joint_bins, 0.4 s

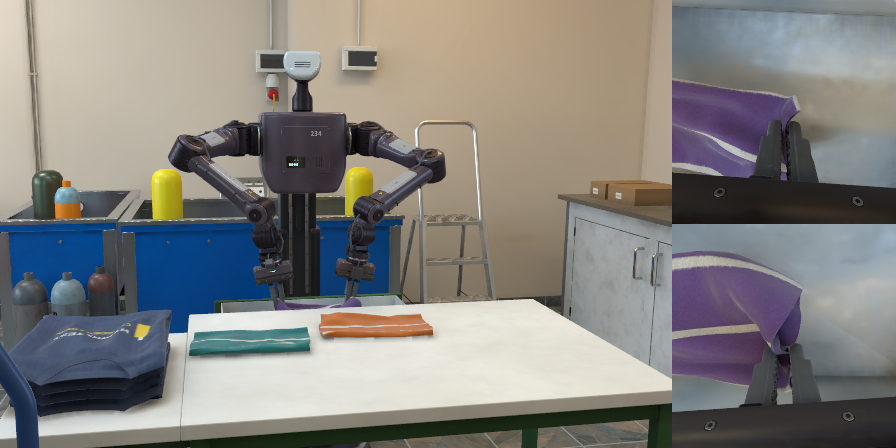R joints 86 34 -122 97 -47 -3 -28, 438 -122 780, 0 17 -98, -3 -98 -17, 10. L joints 75 33 -107 93 -57 -9 146, 439 90 780, -1 -17 -99, 3 98 -17, 4. Torso joints 753. Base. Camera 2485 -325 1349, -97 18 -16, 18 98 0

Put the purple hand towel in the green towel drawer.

103 112 119 95 151 127 116 14 106 114 119 95 151 126 109 0 128 128 128 128
